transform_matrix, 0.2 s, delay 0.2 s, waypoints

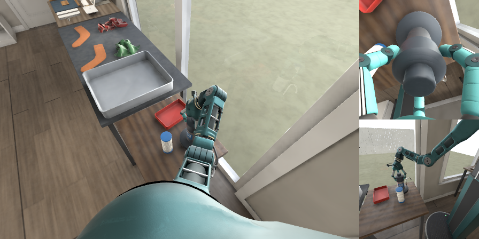R 544 -203 165, 0 -1 -100, -64 -77 1, 75, tips 0 -45 152, 39 22 152, -41 24 152. Base. Head -14 55. Camera 101 -16 875, 56 -14 -82, -24 -97 0
matrix: 0.768 -0.640 0.001 0.544 -0.640 -0.768 -0.008 -0.203 0.006 0.006 -1.000 0.165; gripper: 0.075; thumb: 0.000 -0.045 0.152; index: 0.039 0.022 0.152; middle: -0.041 0.024 0.152
base: 0.000 0.000 0.000
head: -0.243 0.960

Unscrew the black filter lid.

matrix: 0.996 -0.084 0.000 0.542 -0.084 -0.996 0.000 -0.204 0.000 0.000 -1.000 0.165; gripper: 0.081; thumb: 0.000 -0.048 0.152; index: 0.042 0.024 0.152; middle: -0.044 0.025 0.152
base: 0.000 0.000 -0.002
